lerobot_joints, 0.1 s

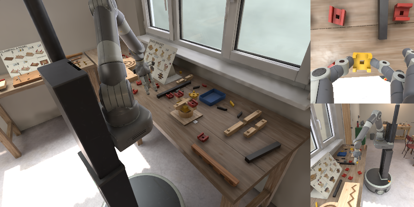R joints -60 39 -18 105 1 42 131, 456 380 100, 8 -3 -100, -26 -97 1, 36, tips 0 -31 175, 30 99 174, 0 28 178, -30 97 175. Torso joints 794. Base. Camera -184 -590 754, 47 66 -58, 76 -64 -11
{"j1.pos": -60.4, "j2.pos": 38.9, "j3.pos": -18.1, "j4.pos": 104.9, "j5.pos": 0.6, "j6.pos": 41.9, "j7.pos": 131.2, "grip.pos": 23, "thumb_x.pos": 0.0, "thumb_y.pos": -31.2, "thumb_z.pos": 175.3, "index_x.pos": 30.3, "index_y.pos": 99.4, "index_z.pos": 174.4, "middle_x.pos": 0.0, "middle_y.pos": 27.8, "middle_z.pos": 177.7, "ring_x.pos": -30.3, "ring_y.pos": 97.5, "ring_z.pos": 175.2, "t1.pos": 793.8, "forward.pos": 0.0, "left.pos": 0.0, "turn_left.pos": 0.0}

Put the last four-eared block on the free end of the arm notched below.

{"j1.pos": -60.5, "j2.pos": 32.7, "j3.pos": -19.3, "j4.pos": 113.3, "j5.pos": -0.2, "j6.pos": 39.7, "j7.pos": 129.6, "grip.pos": 14, "thumb_x.pos": 0.0, "thumb_y.pos": -14.4, "thumb_z.pos": 170.7, "index_x.pos": 30.3, "index_y.pos": 95.4, "index_z.pos": 175.4, "middle_x.pos": 0.0, "middle_y.pos": 0.8, "middle_z.pos": 167.8, "ring_x.pos": -30.3, "ring_y.pos": 94.3, "ring_z.pos": 176.7, "t1.pos": 793.8, "forward.pos": 0.1, "left.pos": 0.0, "turn_left.pos": 0.0}
